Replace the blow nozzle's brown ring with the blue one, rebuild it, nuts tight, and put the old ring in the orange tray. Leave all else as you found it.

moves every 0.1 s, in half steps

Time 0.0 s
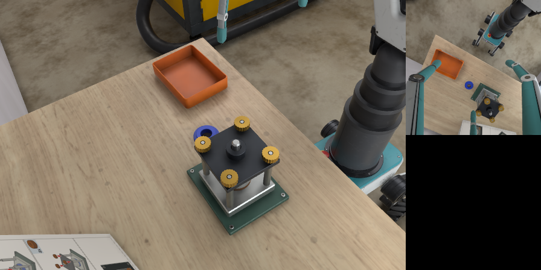C552 R517586389500600500551500414175t500404700i583548700m417548700e510514478

R502498499
R503500497t500506500i495497500m505497500
R502504492t500512500i490494500m510494500
R503508488500502500500t500512500i490494500m510494500
R502508482t500511500i491495500m509495500
R501508478500504500500t500511500i490495500m510495500
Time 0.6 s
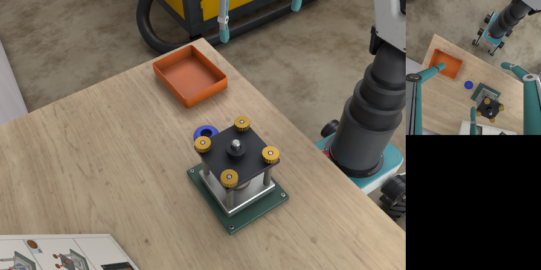C552 R517588388500600500550500414152t500418700i572541700m428541700e509514477

R501508473t500511500i490495500m510495500
R500508469500504500500t500511500i491495500m509495500
R499508465t500511500i491494500m509494500
R500508461500504502500t500511500i491494500m509494500
R500510461t500511500i490494500m510494500
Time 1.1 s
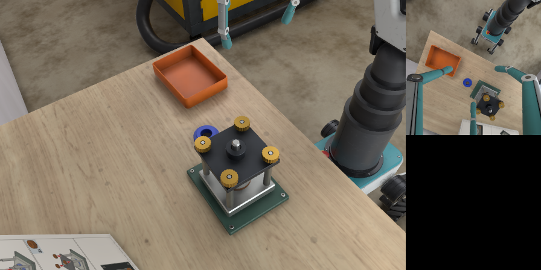C552 R516590382500600500548500412116t500436700i556532700m444532700e509514470

R500510459500504502500t500511500i490495500m510494500
R498510458500504500500t500511500i490494500m510494500
R498508458500504500500t500511500i490494500m510494500
R498508458500504500500t500512500i490494500m510494500
R500510461500504500500t500512500i490494500m510494500
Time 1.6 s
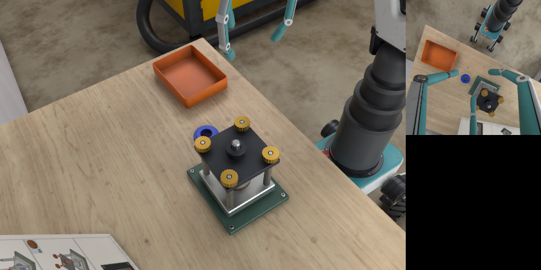C552 R515592373500600500546500411081t500454700i541524700m459523700e508514462

R500510461500504500500t500512500i490494500m511494500
R500510461500504502500t500512500i489494500m511494500
R498510458500504502500t500512500i489494500m511494500
R500510459500504500500t500506500i495497500m505497500
R498510458500506500500t500504500i495497500m505497500
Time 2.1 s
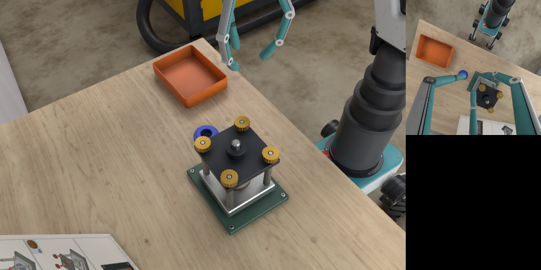C552 R514594365500600501543501410045t500473700i526515700m475515700e508515454

R500512461t500505499i494497499m506497499
R500512461500504502500t500512497i486492496m514492496
R500514461498504501500t500503499i496498499m504498499
R498514460498504500500t500496501i503502501m497502501
R497516462500504500500i507504502
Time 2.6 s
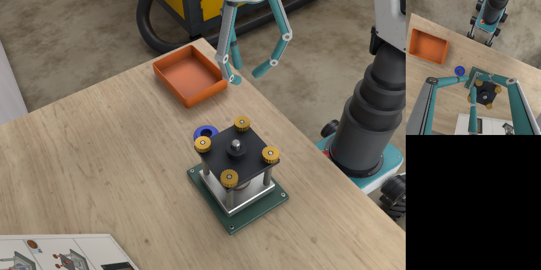C552 R513597357500600500540500408030t500478699i518511698m482511698e508516446

R499518463500504500500
R501520465500504500500
R500520467500504502500
R499520471500504502500
R500520475500504500500
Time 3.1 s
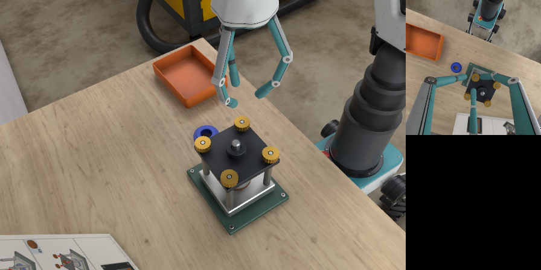C552 R513602350500600500538500407038t500475700i522513699m478513700e508518439

R501518480500504500500
R501516486500504500500
R502512490
R503510495498504500500
R503508497
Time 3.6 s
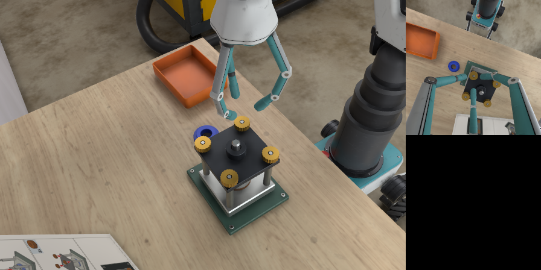C552 R512605347500600500535500406038t500475700i522513699m478513700e508520436

R503508497500504500500
R502506499
R503506497
R502504499500502502500
hold
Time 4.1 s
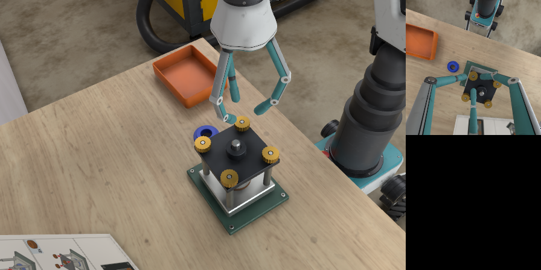C552 R512607347500600500533500406038t500475700i522513699m478513700e508520435

hold
hold
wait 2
R506498500
hold
hold
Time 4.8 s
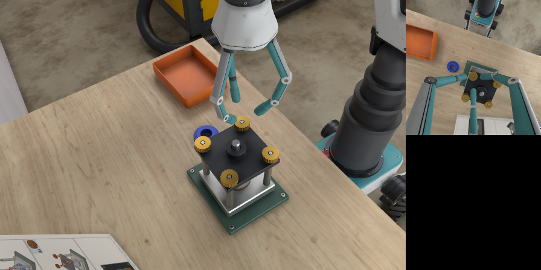C552 R512607347500600500533500406038t500475700i522513699m478513700e508520435

hold
R504502499500502500500
R504524499500514500500e499504496
R506548501500524500500e496508493
R506554501500522500500e494512492
R504544501e491514494
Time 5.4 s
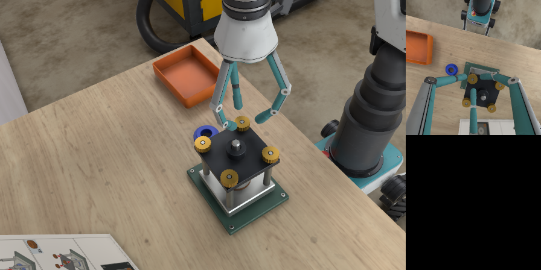C552 R513613347500600500524500403038t500475700i522513699m478513700e508521434

R504526501500506500500
hold
hold
hold
hold
Rt500505500i496497500m505497500
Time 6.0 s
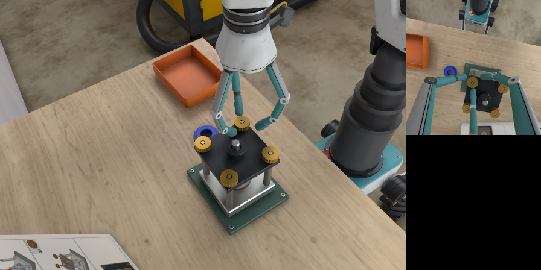C552 R513616347500600500521500402038t500475700i522513699m478513700e507522434

R500498500500498500500i491495500m509495500
R500500500500492500500t500505500m504497500
R500500500500486500500t500505500i496498500m500499500
R502500500500474500500t500501500m502499499
R502498500500458500500t500506498i492495497m510494497
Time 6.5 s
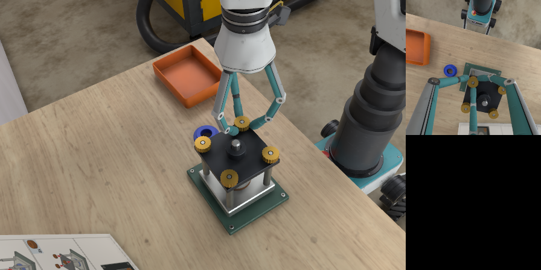C552 R513616347500600500528500404025t500481700i515509700m482510700e507522434

R502498499500426500500t500512496i484490494m518490494
R502498499500394500500t500511496i485490494
R502498499500372500500m516492495
R504498499500362500500m515493495
R504498499500358500500e475540502
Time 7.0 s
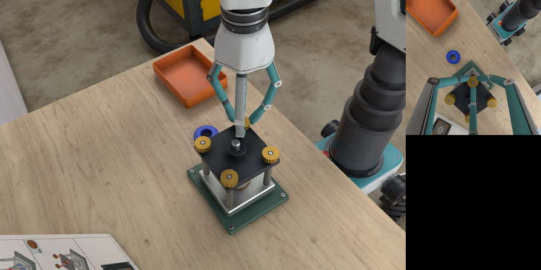C552 R513617347500600500584500445022t500482699i514508699m485508699e502529435

R504498499500356500500
R502498499500356500500
R502498499500356500500t500513496i484491494m517493494
R502498499500356502500t500514496i482490493m519491493e484532500
R504498499500356502500t500516495i479488491m521490492
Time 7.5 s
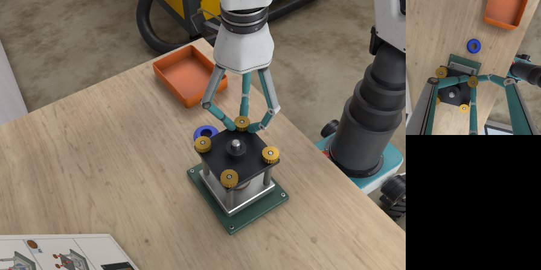C552 R513617348500600500591500541022t500482699i514508699m485509699e498536435

R504498499500356500500t500515495
R505498497500356500500t500512496i483489493m518491493
R505498497500356500500t500514495i481489492m519490492e486532499
R504498499500356500500t500515495i480488492m520489492
R504498499500356500500i478488491
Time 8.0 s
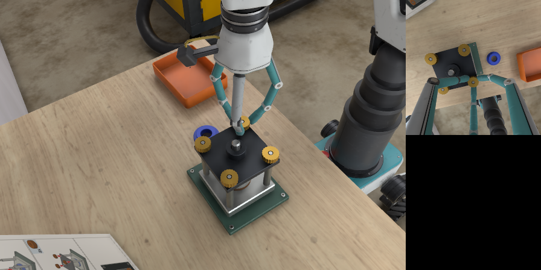C552 R512616348500600500514500599022t500482698i515508699m486509699e495542435

R504498499500356500500i479488491
R504498499500356500500e490528500
R506498500500356500500
R506498500500356500500
R506498500500356500500
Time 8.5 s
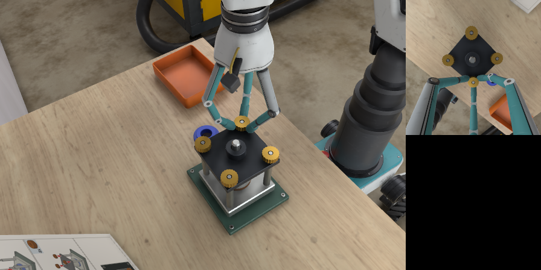C552 R512616347500600500423500564022t500483698i515509699m486509699e493547434

R506498500500356498500e492526500
R504498499500356498500
R504498499500356500500
R504498499500356500500
R506498500500356500500
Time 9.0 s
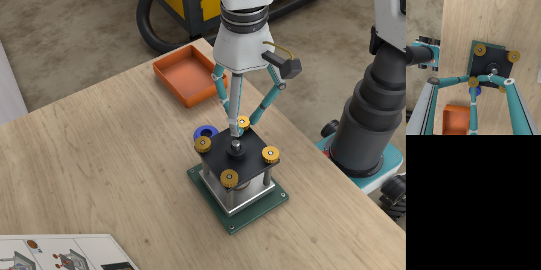C552 R512616347500600500405500470022t500483698i514509699m485509699e492552433

R506498500500356500500e496516501
R504498501500356500500t500513496i479487491m522488491
R504498501500362500500
R504498501500400500500
R504498499502444500500
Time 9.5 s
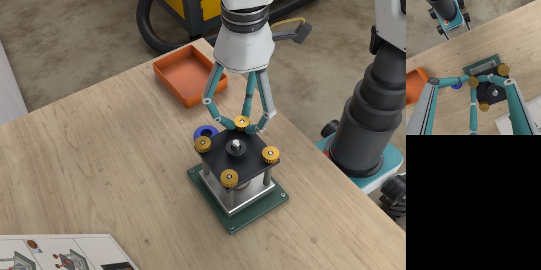C552 R513616347500600499469500405022t500483698i514509699m485509699e491555433

R504498499502476500500
Rt500508498i485491494m516493494
Rt501510497i484490493m518492493
R504498501500500500500t501512496i482488492m520491492
R504498501500504500500t500506499i491494497m511495497
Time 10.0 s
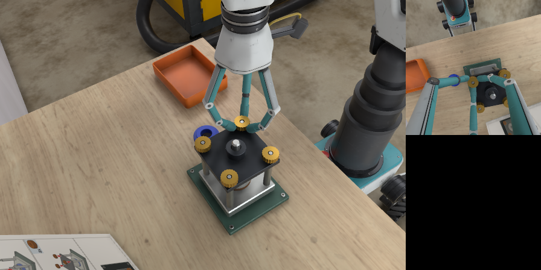C552 R513616347500600500479500402022t500482698i514509699m485509699e491556433

R502498500500510500500t500499500i500500501m500499500
R502498500500538500500i501501500m499500500
R502498500500580500500t500498500i501501500m499500500
R502498500500620500500t500498500i501501500m499500500
R502498499500642500500t500497500i502501500m498501500e502482507
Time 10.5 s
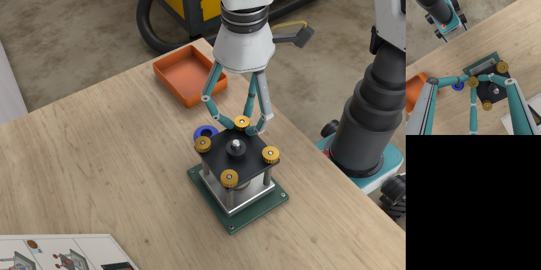C552 R513616347500600500446500416027t500480699i516510699m482511700e491555433

R504498499500652500500i502502500m497501500
R502498499500656500500t500499500
R502498500500656500500t500499500i503501500m498501500
R502498499500658500500e505478505
R504498499500658500500t500498501
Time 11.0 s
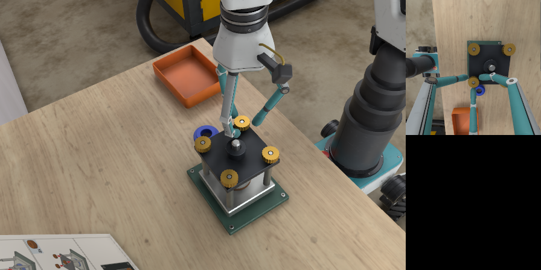C552 R512616347500600500400500508034t500477699i520512699m479512700e492551434

R504498499500658500500
R504498499500656500500
R502498500502656500500e510472502
R502498500502656500500
R502496499500656502500i501500500
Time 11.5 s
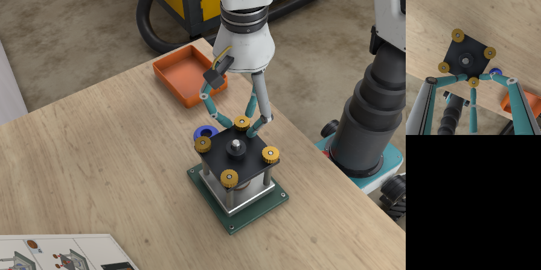C552 R513616347500600500462500593035t500476700i520512699m479512700e494545434

R504498499500656502500
R502498499500658500500
R502498500500658500500e512472503
R502498499500658500500
R504498501500656500500
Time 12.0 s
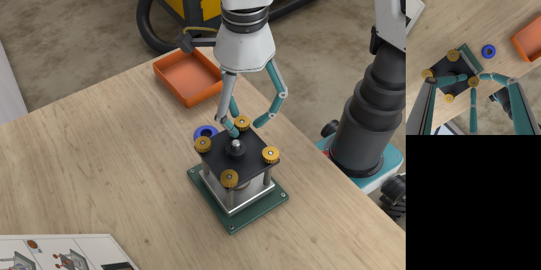C552 R513616348500600500565500576036t500476700i521512699m479512700e496539435

R502498499500656500500e519464499
R502496499500656500500
R502498499500656500500
R502498499500656500500
R502498500500658500500
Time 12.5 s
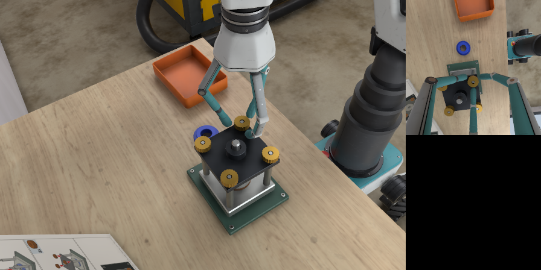C552 R513616347500600500597500477036t500476700i521512699m479512700e500531435

R502498500500658500500
R504498499500656500500e530456495
R504498499500630500500
R502498499500584500500
R502498500
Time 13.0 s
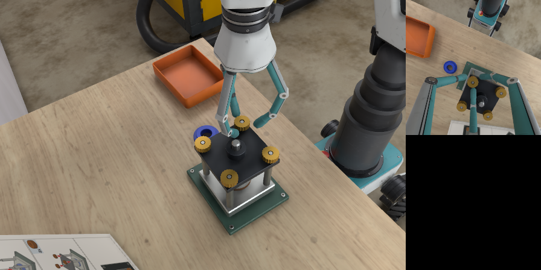C552 R513616347500600500536500407036t500476700i521512699m479512700e506523434

hold
hold
hold
R504498499500496500500t500503500i497499500m503498500
R504498499500490500500t500506500i495498500m505497500
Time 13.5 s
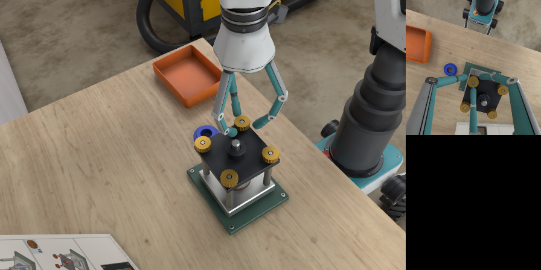C552 R513616347500600500531500405033t500477700i520511699m480511700e506523434

R504498499500476500500
R502498499500460500500t500506500i496498500m505497500
R502498499500426500500t500502499i499499499m502499499
R502498499500396500500t500506498i494496498m509496497
R502498499500372500500t500508497i491495497m512495496
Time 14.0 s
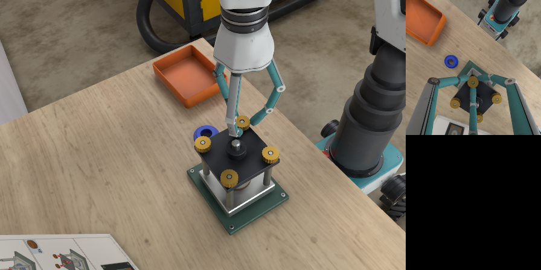C552 R513616348500600500569500428024t500481699i515509699m484509700e504526435

R502498499500364500500t500510497i490494497m513494496
R504498499500360502500t500511497i488493496m514493495
R504498499500358502500t500512496i487493495m515492494
R504496499500358500500e482534499
R504496499500358500500m514492495
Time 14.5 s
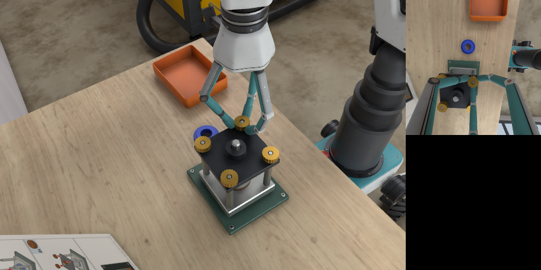C552 R512616348500600500598500518022t500482699i515509699m485509699e499534435

R504496499500358500500t500513496i485492495m516491494
R504496499500358500500t500515495i483491493m518490493
R504496499500358500500t500516495i481489493m520489492
R504496499500356500500e486532499
R504496499500356500500
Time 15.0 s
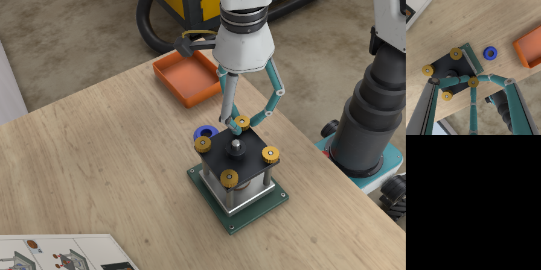C552 R512616347500600500539500592022t500483699i515509699m485509699e496541435

R504496499500358500500m520488492
R504498499500358500500
R504496499500358500500e487526501
R504496499498358500500t500513496i483491494m517490494
R504496501500358500500t500514495i481490492m519488492
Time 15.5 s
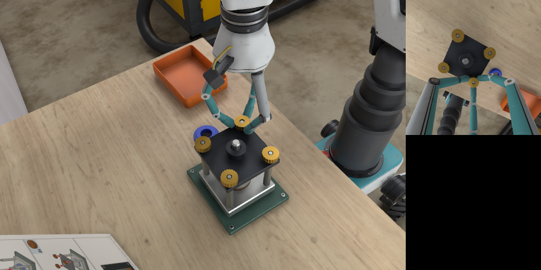C552 R512616347500600500444500583022t500483699i515509699m485509699e494546434

R504498501500358500500t500510497i486492495m514491495
R504498499500356500500t500512496i484491494m516490493e492526500
R504496501500356500500t500510497i487492495m514491494
R504496499500358500500t500512496i485491494m517490493
R504498501500358500500t500510497i487492495m515491494
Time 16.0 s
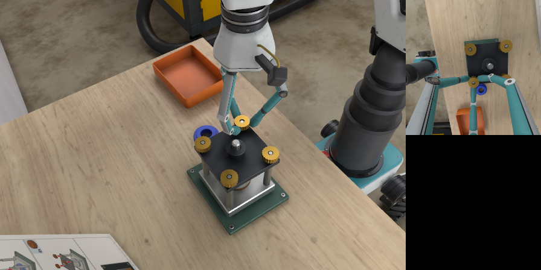C552 R513616347500600500400500497022t500483699i515510699m484509699e492551434

R504496499500358500500e494522499
R504498501500358500500
R504496499500358500500
R502496499500358500500e497516497
R502496499500364500500
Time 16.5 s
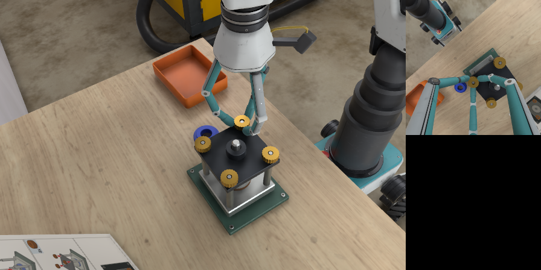C552 R513616347500600500448500415022t500483699i514510699m484509699e491555433

R502496499500402500500i488491495m516492494
R504498499500444500500
hold
hold
hold
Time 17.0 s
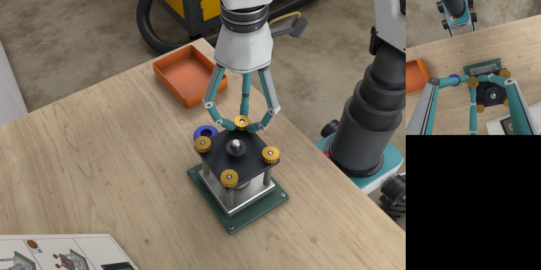C552 R513616347500600500479500402022t500483699i514509699m484509699e491556433

hold
R502496499500506500500t500505499i494496498m508496498
R502496499500518500500t500500501i500500501m501500500
R502498499502558500500t500499500i501501500m499500500
R504498501502602500500t500499500i501501500m498501500
R504498501500634500500t500498499i501501499e502482507
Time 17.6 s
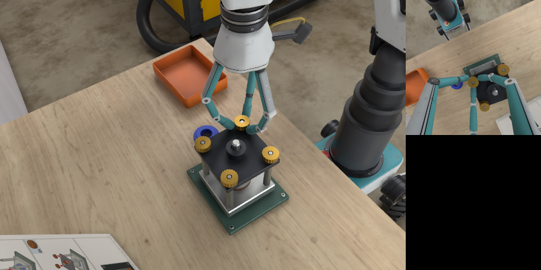C552 R513616347500600500454500411026t500481699i516510699m483510700e491555433

R502498500500650500500t500497500i502502500m498501500
R502498500500654500500i503502500m497501500
R502498499500656500500t500498500
R502498499500656500500t500498500i502501500
R502498499500658502500i502501501e505478505
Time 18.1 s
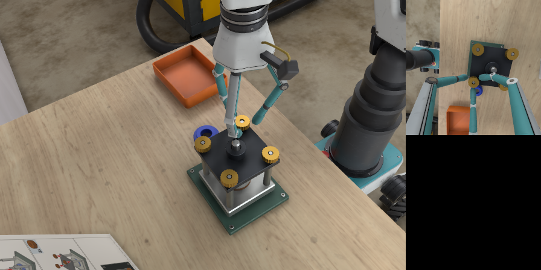C552 R513616347501600500400501497034t500477699i519512699m479512700e492551434

R502498500500658500500
R504498501500658500500t500499500
R504498499500656500500
R502498499500656500500e509472504
R502498499502656500500
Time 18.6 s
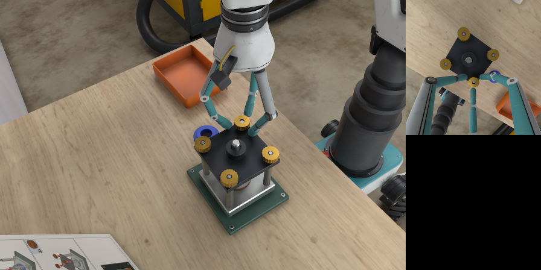C552 R513616347500600500452500588036t500476699i521513700m479512700e493546434

R502496499500656500500
R504498501500658500500
R502498500500658500500e511470505
R502498500500658500500
R502498499500656500500
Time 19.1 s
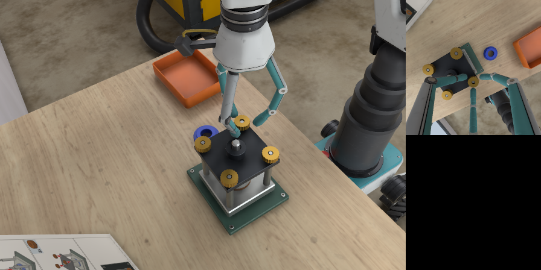C552 R512616348500600500556500583036t500476699i521513700m479512700e496540435

R504498499502656500500
R504498499502656500500e518464501
R502498499502656500500
R502498499500656500500
R502498499500658500500
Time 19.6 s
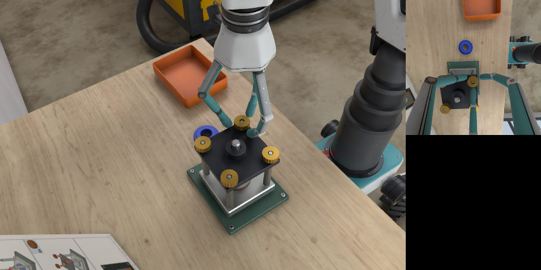C552 R513616347500600500599500488036t500476699i521513700m479512700e500532435

R502496500500658500500
R502498499500658500500e527458499
R502498499500648500500
R502498499500608500500
hold
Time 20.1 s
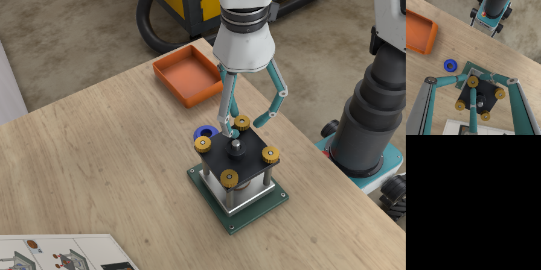C552 R513616347500600500540500409036t500476699i521513700m479512700e505524434

hold
R502498500500508500500
hold
hold
hold
R504498499500496502500t500505500i495497500m505497500
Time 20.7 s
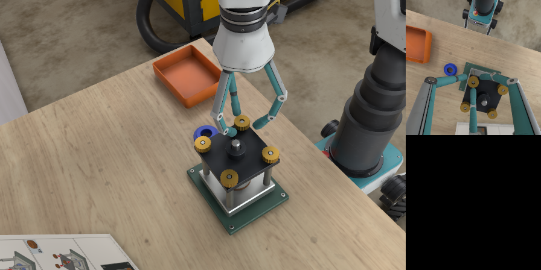C552 R512616347501600500530500405036t500476699i521513700m479512700e506524435

R504498499500490502500
R504498499500476500500i495497500m505498500
R502498499500458500500t500505500i496497500m505498500
R502498499500426500500t500502500i497498499m504498499
R502498500500396500500t500506498i492495497m509495497
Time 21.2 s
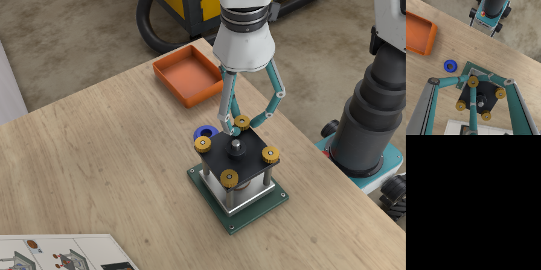C552 R513616347500600500550500413025t500481700i516510700m483509700e504525435

R502498500500374500500t500510496i486492494m514493494
R502498499500364500500t500512496i486491494m516492494
R502498499500360502500
R502496499500358502500t500510497
R502496499500358502500e481534501
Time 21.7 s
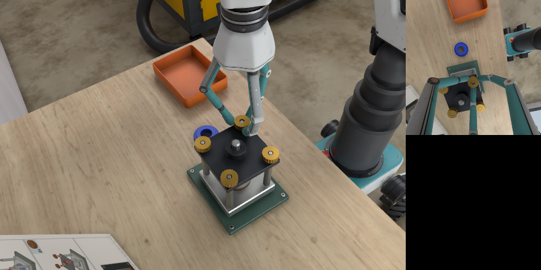C552 R513616348500600500599500488023t500482699i515509699m484509699e499533435

R502496499500358500500t500511496i485491494m515491494
R504496499500358500500t500510497i486491495
R504496499500356500500m514492495
R504496499500356500500e486532497
R504496499500358500500t500512497i484490494m517491494
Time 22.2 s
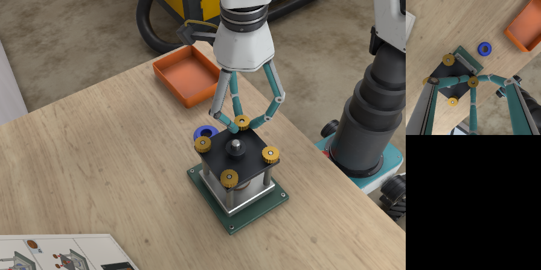C552 R512616348500600500564500577023t500482699i515509699m484508699e496540435

R504498499500358500500t500511497i485491494m515491494
R504496499500358500500t500510497m514492495
R504496499500358500500t500511496m515491494e490526498
R504496499500358500500t500513496i483489493m517490493
R504498499498358500500t500511497i485490494m515491494
